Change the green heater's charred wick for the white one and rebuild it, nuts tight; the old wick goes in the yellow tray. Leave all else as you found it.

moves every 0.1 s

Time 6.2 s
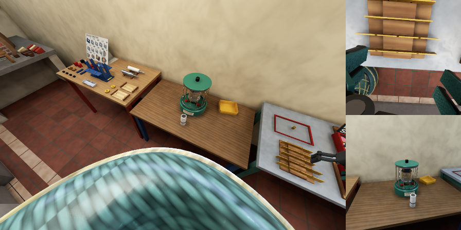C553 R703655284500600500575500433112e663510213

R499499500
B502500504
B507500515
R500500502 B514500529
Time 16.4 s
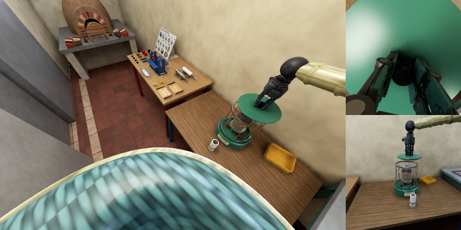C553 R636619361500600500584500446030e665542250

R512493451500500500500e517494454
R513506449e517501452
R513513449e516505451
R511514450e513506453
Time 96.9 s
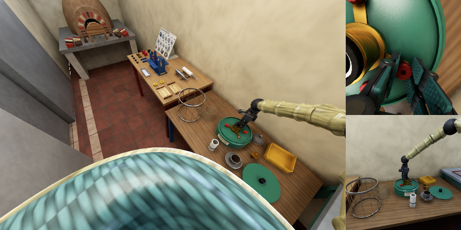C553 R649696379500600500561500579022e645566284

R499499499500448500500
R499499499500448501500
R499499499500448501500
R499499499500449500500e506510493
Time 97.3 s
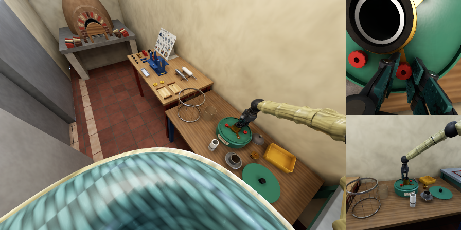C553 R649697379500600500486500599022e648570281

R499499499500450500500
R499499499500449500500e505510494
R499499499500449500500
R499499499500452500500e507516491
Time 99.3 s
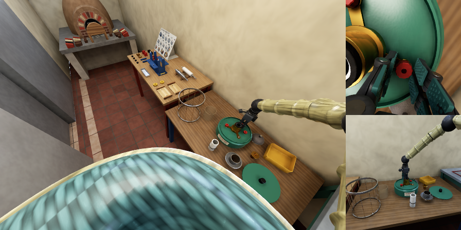C553 R650697379500600501581500558033e639559290

R498500506499555500500e484494514
R500500504500556500500
R502499501500556500500
R504499499500557500500
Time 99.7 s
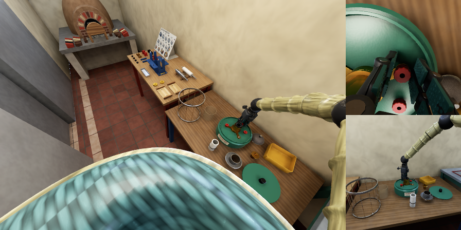C553 R650696381500600501597500477033e633556296

R503500498499558500500
R502500498499558500500e483492512
R502499498499559499500
R501500497500559499500
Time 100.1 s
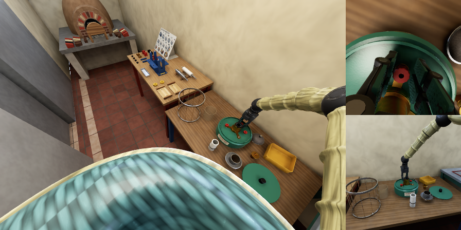C553 R651696380500600500544500410033e625552302

R500500496500559500500e482492511
R498499497500559500500e480494513
R495499500500559500500
R494500501499543500500
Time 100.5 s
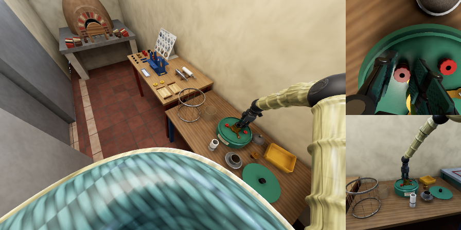C553 R650696379500600500457500410033e615549308

R497500500499519500483
R499500500500488500500
R500500499500460500500e517501490
R500500498500445500500
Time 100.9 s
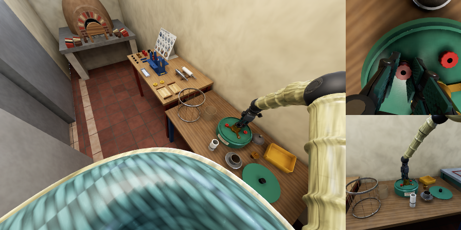C553 R649696380500600500466500406023e615549307

R500500498500440500500
R500500499500439500492
R499500499500440501500e525508483
R499500499500441501500
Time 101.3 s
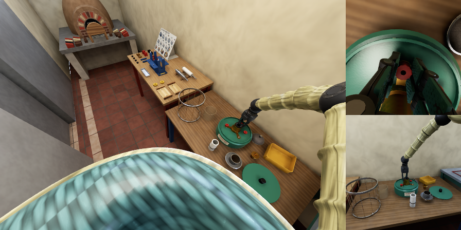C553 R649696380501600500553500415023e625551301

R500500499500440501500
R499500499500440501500
R499499499500442501500e521511484
R499499499500442500500
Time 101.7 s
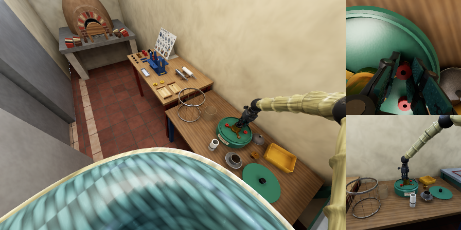C553 R649696379500600500599500486023e633555295

R500499499500442500500
R500499499500443501500e517514486
R499499499500444500500e517515486
R500499499500445500500e518516483
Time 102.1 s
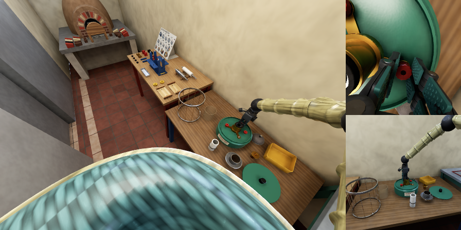C553 R649696379500600500576499565023e640559289

R500499499500445501500
R500499499500446500500
R500499499500445500500e510514491
R500499499500446500500
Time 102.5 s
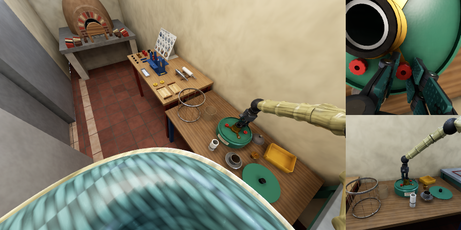C553 R649696379500600500504500600022e645565284

R500499499500447500500
R500499499500447500500
R500499499500448500500
R499499500500449500500
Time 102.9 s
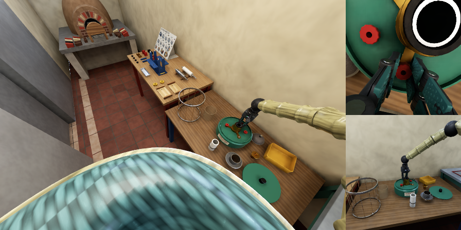C553 R649696379500600500432500573022e648568282

R499499500500454500500
R499499500500474500500
hold
hold
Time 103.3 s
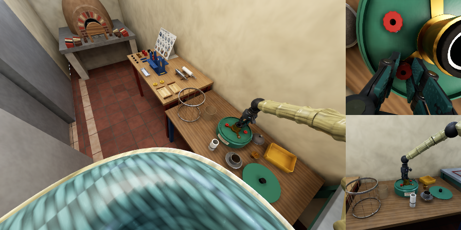C553 R649696379500600500408500539022e648570281

R502499502500522500510e495492507
R504499504500545500500
R505499503500553500500
R502500499500553500500
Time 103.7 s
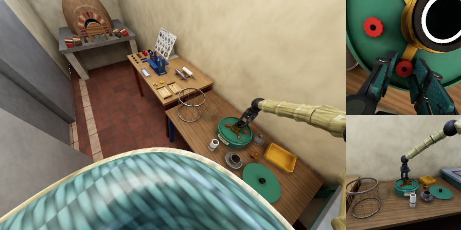C553 R651696380500600500440500580033e645567284

R502499497500553500500e494489507
R500499497500553500500
R499499497500554500500e493488507
R498500498499554500500
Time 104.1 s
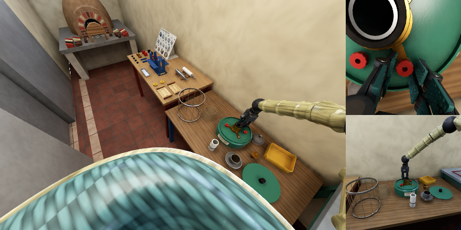C553 R651696379500600501517499599033e642561288

R498499499499554500500
R496499501500553500500
R495500503500553500500e485491513
R497499505499556500500e484493513
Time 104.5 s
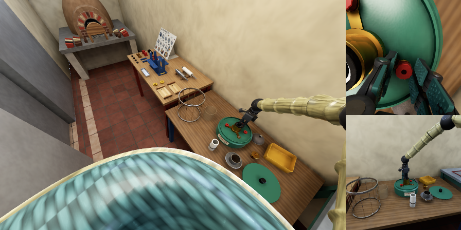C553 R649695380500600501584500555033e636556293

R499500506499558500500e482495515
R502500504500559500500
R502500501500559500500
R503499499499558499500
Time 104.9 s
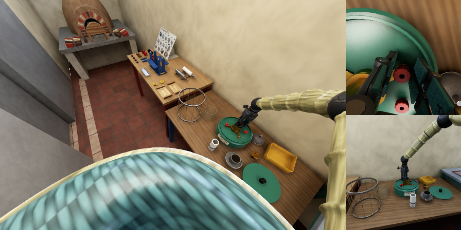C553 R650695381500600501595501470033e628553299

R503499497499559500500
R502500497500559500500e483493511
R501500497500559499500
R501500496499558500500
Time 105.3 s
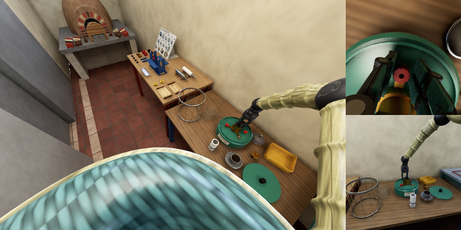C553 R651695380500600500535500407033e619549305

R500499497500559500500
R496500499500559499500
R493500500499554500500e475497513
R495499501500533500500e488499507
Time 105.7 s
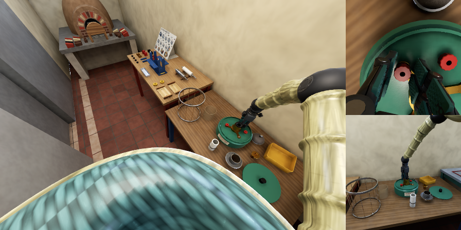C553 R649695379500600500451500413033e609548311

R499499500500508500482
R501500499500478500500
R500500500500455500500
R499500499500446500500
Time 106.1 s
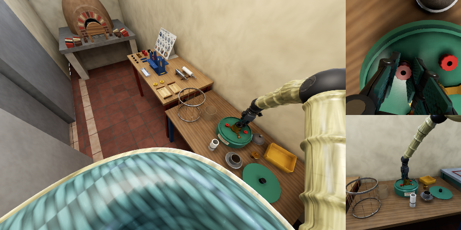C553 R649695380500600500473500404023e612548309

R499500499500444500500
R499500499500443500500
R499500499500444500500e525505485
R499500499500443501500
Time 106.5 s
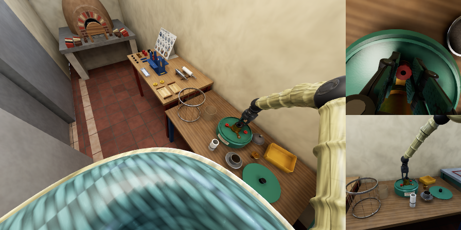C553 R649696380501600500554500416023e621549304

R499499499500444501500
R499499499500444500500
R499499499500443500500
R499499499500443501500
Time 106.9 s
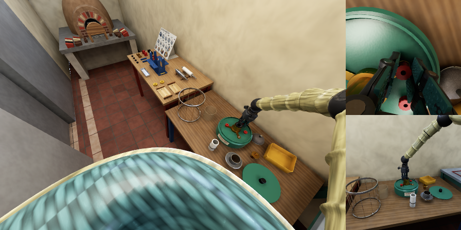C553 R649696379501600500599499484023e630552298

R499499499500443501500
R499499499500443500500e519513486
R499499499500443500500
R499499499500444501500
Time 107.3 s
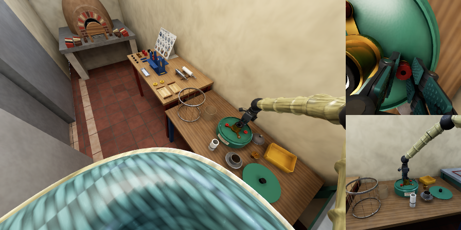C553 R649695379500600500577499564023e637556292

R499499499500444500500
R500499499500445500500
R499499500500445500500e513515489
R500498500500446500500
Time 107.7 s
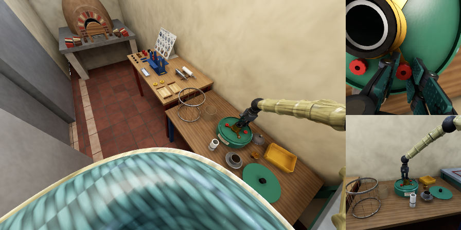C553 R649695379500600500504500600023e643561287

R500497500500447500500
R500496500500447500500
R499495500500447500500e509511492
R499494500500447500500
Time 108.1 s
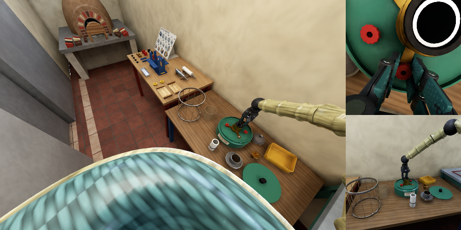C553 R649695379500600500431500572023e646566283

R499494500500447500500
R499493500500461500500
R499493500500482500500
hold
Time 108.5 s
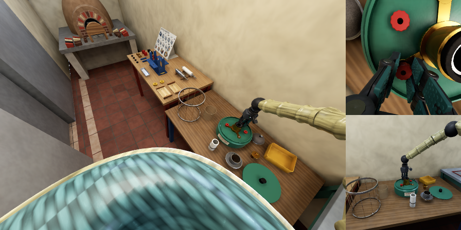C553 R649694379500600500403500525023e648568281

hold
hold
hold
hold
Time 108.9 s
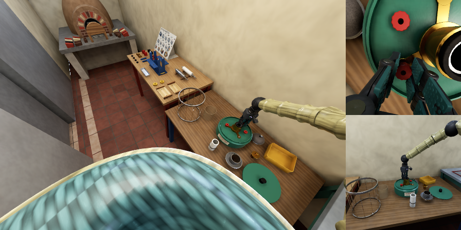C553 R649693379500600500403500525023e648567281

R500500500
R500501500
hold
hold
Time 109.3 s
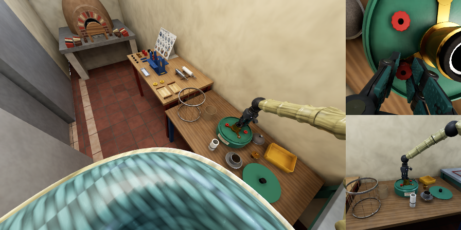C553 R649694379500600500403500525023e648568281

hold
R499492502500507500500
R497486504500516500500e508505491
R495488508500532500500
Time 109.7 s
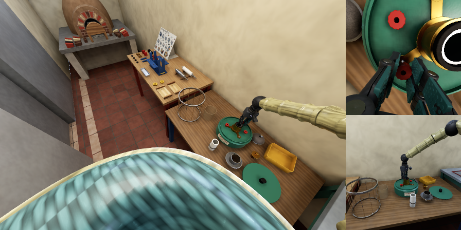C553 R649690380500600500407500536023e649568280

R493497510500546500500
R490499513500552500500
R488501511499553500500
R488500509500553500500e455458542
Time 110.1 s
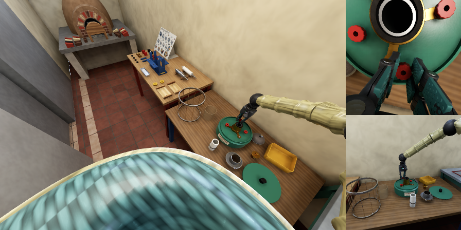C553 R645690385500600500456500590023e644565286

R487499507500553499500e450455544
R488496508500557498500
R485499505499555500500
R486500501500553500500
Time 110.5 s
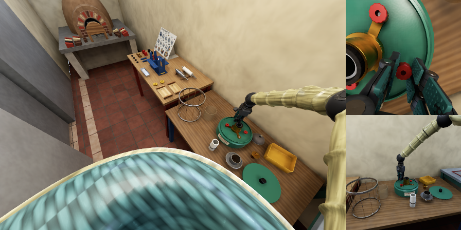C553 R639690388500600500535500594023e628552300

R486500500500554500500
R486505501500544500500e483495511
R490512501499528500500e492507506
R496518499499514500500
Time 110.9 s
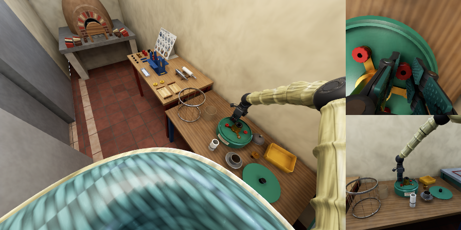C553 R634693388500600500584500554023e620551305

R500517500
R500511500
hold
R499502500
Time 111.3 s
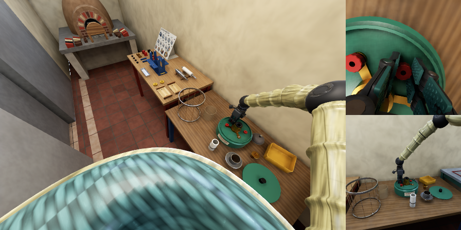C553 R634698388500600500586500551023e619554306

hold
R500502500501500500511
hold
R500501500500500500500
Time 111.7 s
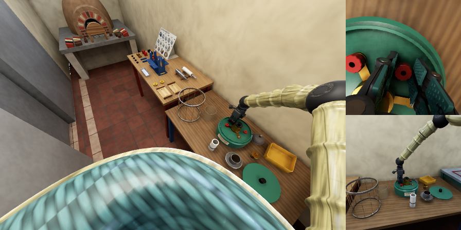C553 R633698388500600500586500551034e619554306

hold
hold
R499494500
R499484500
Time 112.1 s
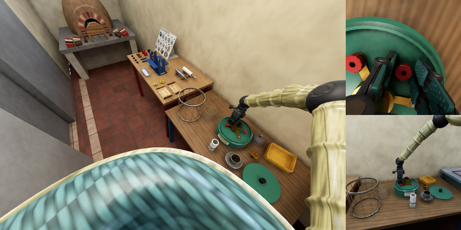C553 R633697388500600500586500551034e619553306

R495478499500510500500
R487478498500525500500
R480483495500539500500
R476490491499549500500
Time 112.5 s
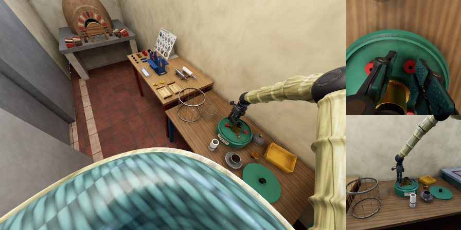C553 R628688387500600501598500519034e613542308

R477495486499553500500
R480496481500553500500
R486496481500546500500
R491496484499536500500e488487501
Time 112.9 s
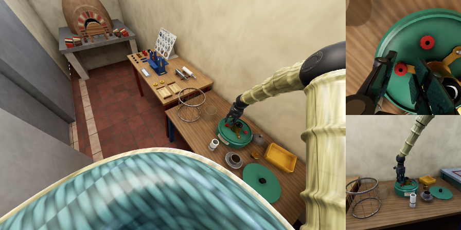C553 R620686380500600501584500445034e599532312

R495498490499522500500e499493498
hold
hold
R499500500500500500500
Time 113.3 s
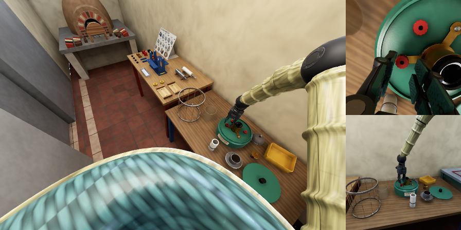C553 R618686378501600500571500430034e598530312

hold
hold
hold
hold
R500499501
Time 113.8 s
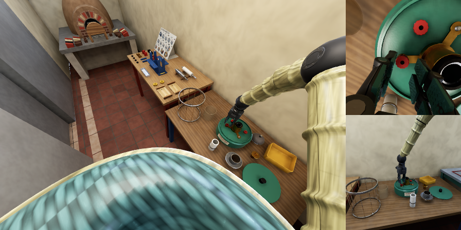C553 R618686378501600500571500430034e598530312

hold
R500499500
hold
hold
R499507500
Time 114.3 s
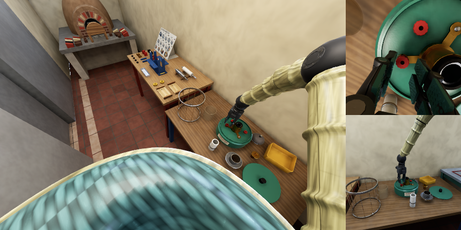C553 R618686378501600500571500430034e598530311

R498515501
R498518501
R500516501
R500515499
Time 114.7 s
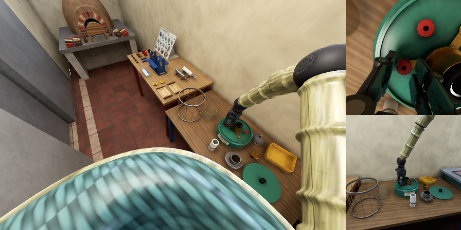C553 R618693378500600500571500430034e598536313

R500513499
R500507500
R500502500500500501481
hold
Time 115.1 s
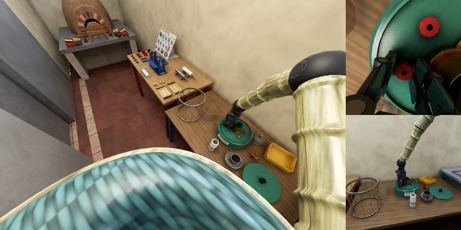C553 R618696378500600500571500430032e599539314

R500499500500500500500
hold
R499499500500496500500
R499499500500476500500
